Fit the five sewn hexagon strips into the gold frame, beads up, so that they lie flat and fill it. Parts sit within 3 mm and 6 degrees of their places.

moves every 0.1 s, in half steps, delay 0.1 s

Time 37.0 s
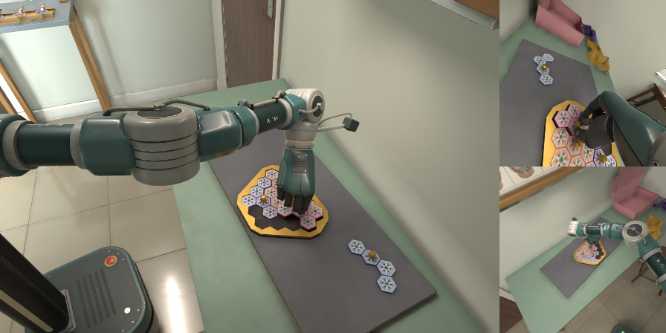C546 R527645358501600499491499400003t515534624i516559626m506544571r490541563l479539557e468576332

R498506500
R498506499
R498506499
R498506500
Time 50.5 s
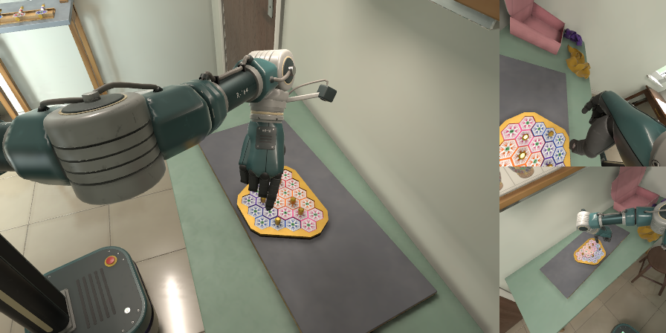C546 R509620348500600500491500400037t515511625i515582626m506544574r490541566l479539560e461556310

hold
hold
hold
hold
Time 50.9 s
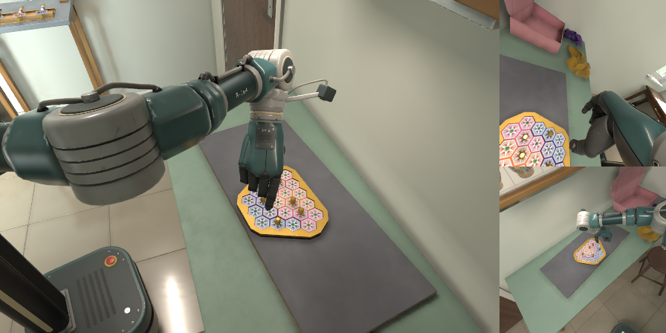C546 R508620348500600500491500400037t515511625i515582625m506544574r490541566l479539560e461556310

hold
hold
hold
hold
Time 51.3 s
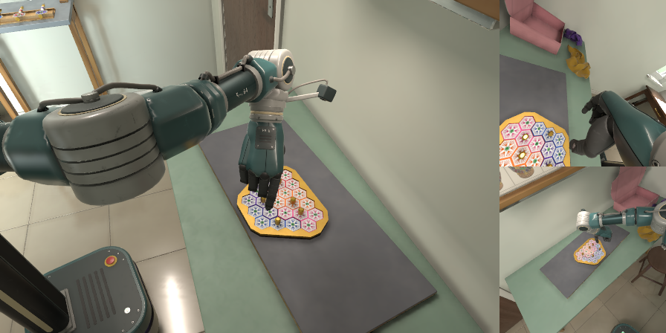C546 R508620348500600500491500400037t515511625i515582625m506544574r490541566l479539560e461556310

hold
hold
hold
hold
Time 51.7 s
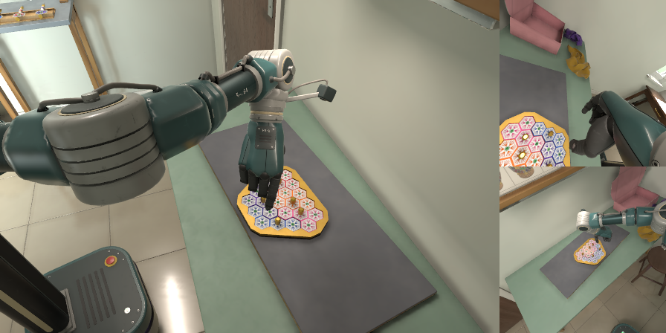C546 R508620348500600500491500400037t515511625i515582625m506544574r490541566l479539560e461556310

done
